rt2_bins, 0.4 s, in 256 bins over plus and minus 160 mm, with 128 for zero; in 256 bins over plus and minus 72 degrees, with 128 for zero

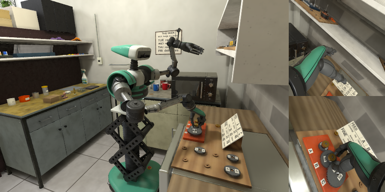R 522 -85 929, -1 -1 -100, 81 58 -1, 32, tips 15 23 124, 23 70 126, 6 71 126, -10 40 66, -22 39 59. L 469 210 1399, 73 -55 -41, -59 -81 4, 96, tips 15 12 123, 21 -106 124, 4 -106 125, -13 -107 122, -28 -104 102. Base. Camera 593 -1080 1409, -39 88 -28, 92 40 -3

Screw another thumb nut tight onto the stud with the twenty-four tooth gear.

0 125 134 131 128 128 177 170 128 128 128 128 128 128 128 128 128 128 128 128 128 128 128 128 128 128 128 128 128 0 128 128 128 128 128 128 128 128 128 128 128 128 128 128 128 128 128 128
